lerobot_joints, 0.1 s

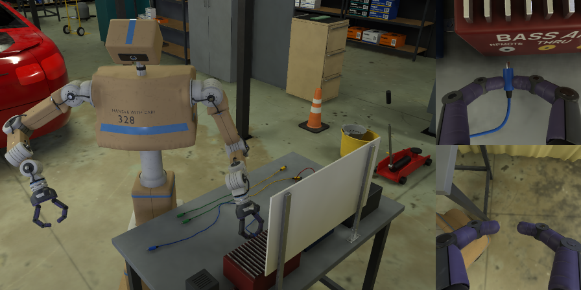R joints 7 62 -23 114 -49 -19 153, 382 -311 101, 47 39 -79, 64 -77 0, 22, tips 0 -19 130, 0 19 131. L joints -7 22 3 106 -10 -78 143, 377 449 34, 38 32 -87, 64 -77 0, 8, tips 0 12 130, 0 -12 131. Torso joints 631. Base. Camera 1506 316 1054, -88 -1 -48, 0 100 -1
{"right_j1.pos": 6.9, "right_j2.pos": 62.2, "right_j3.pos": -22.5, "right_j4.pos": 113.8, "right_j5.pos": -48.7, "right_j6.pos": -18.9, "right_j7.pos": 153.2, "right_grip.pos": 17, "right_thumb_x.pos": 0.0, "right_thumb_y.pos": -19.3, "right_thumb_z.pos": 130.0, "right_index_x.pos": 0.0, "right_index_y.pos": 18.9, "right_index_z.pos": 130.7, "left_j1.pos": -6.6, "left_j2.pos": 21.7, "left_j3.pos": 3.5, "left_j4.pos": 106.4, "left_j5.pos": -9.8, "left_j6.pos": -77.5, "left_j7.pos": 143.1, "left_grip.pos": 6, "left_thumb_x.pos": 0.0, "left_thumb_y.pos": 12.4, "left_thumb_z.pos": 129.9, "left_index_x.pos": 0.0, "left_index_y.pos": -11.7, "left_index_z.pos": 130.7, "t1.pos": 631.4, "forward.pos": 0.0, "left.pos": 0.0, "turn_left.pos": 0.0}

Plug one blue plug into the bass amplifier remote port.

{"right_j1.pos": 6.8, "right_j2.pos": 62.2, "right_j3.pos": -22.5, "right_j4.pos": 113.9, "right_j5.pos": -48.7, "right_j6.pos": -18.9, "right_j7.pos": 153.2, "right_grip.pos": 17, "right_thumb_x.pos": 0.0, "right_thumb_y.pos": -19.4, "right_thumb_z.pos": 129.8, "right_index_x.pos": 0.0, "right_index_y.pos": 18.9, "right_index_z.pos": 130.1, "left_j1.pos": -3.7, "left_j2.pos": 19.1, "left_j3.pos": 7.1, "left_j4.pos": 103.7, "left_j5.pos": -12.4, "left_j6.pos": -78.4, "left_j7.pos": 140.3, "left_grip.pos": 0, "left_thumb_x.pos": 0.0, "left_thumb_y.pos": 5.0, "left_thumb_z.pos": 125.8, "left_index_x.pos": 0.0, "left_index_y.pos": 2.0, "left_index_z.pos": 122.7, "t1.pos": 631.4, "forward.pos": 0.0, "left.pos": 0.0, "turn_left.pos": 0.0}
